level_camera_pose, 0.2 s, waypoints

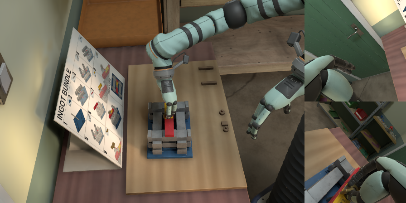R 14 827 714, 0 100 1, 11 1 -99, 8, tips 8 28 104, 17 45 104, 2 52 106. L 211 559 447, 0 100 0, 84 0 54, 81, tips 13 10 103, 18 -89 104, 3 -90 105. Base. Camera 962, -4 74 67, 100 5 0
R504707429500600501511501401008t500500500i500500500m500500500 L553640362500600500584500554081t500500500i500500500m500500500 B500500500

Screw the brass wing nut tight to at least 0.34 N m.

R503707428500600500482500402000t511528487i500488495m502485493 L552640361500600500584500554081
